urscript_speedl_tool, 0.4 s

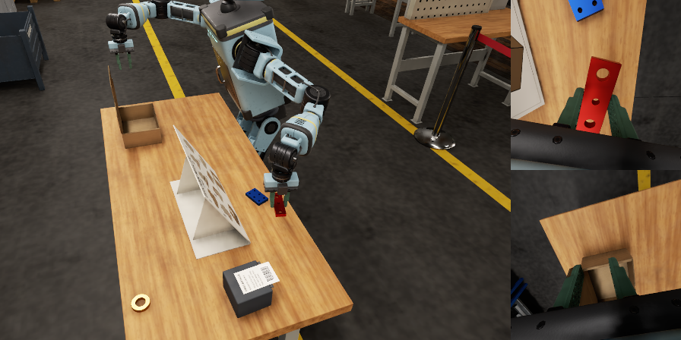R -612 768 1777, 4 100 -9, 95 -1 33, 38. L 111 910 976, 0 100 0, 99 0 11, 36. Base. Camera 1810, 2 62 79, 100 -3 0

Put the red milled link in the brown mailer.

speedl(in_tool([0.000, 0.000, 0.000, 0.00, 0.00, 0.00]), a=5) # right
rq_move(168) # right
speedl(in_tool([0.115, -0.105, -0.067, 0.00, -0.01, -0.36]), a=5) # left
rq_move(195) # left
set_base([0.000, 0.000, 0.000])
